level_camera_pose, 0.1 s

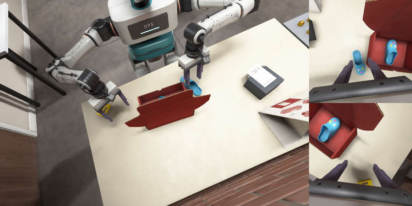R -308 743 295, 8 99 -12, -69 -3 -72, 101. L 68 733 433, 1 99 -16, -84 -8 -54, 59. Base. Camera 1673, -15 91 40, 99 17 0
R423686324508599488431497428101 L517683358501599484416492446059 B500500500

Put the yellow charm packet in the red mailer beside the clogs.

R409690329504600493443497418107 L520685362492599493422489439059
